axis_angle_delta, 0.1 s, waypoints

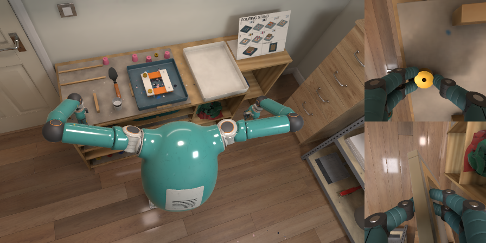R 302 -528 -14, 1 0 -100, 96 27 1, 8, tips 0 -13 144, 12 13 145, -12 11 146. L 328 514 32, 0 0 -100, 100 7 0, 19, tips 0 19 145, 12 -17 147, -12 -18 147. Base. Camera -428 199 1476, 44 -17 -88, -12 -98 13

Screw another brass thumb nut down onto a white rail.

right position: 0.1 -0.1 0.0; rotation: -0.61 0.16 0.77 0.5; gripper: 0.0; thumb: 0.0 1.9 -0.9; index: 0.0 -1.8 -0.9; middle: 0.0 -1.2 -0.5
left rotation: -0.01 0.99 0.14 0.1; gripper: 0.4; thumb: 0.0 -1.7 -0.7; index: 0.0 1.3 -0.5; middle: 0.0 1.1 -0.5
base: 0.0 0.0 0.0
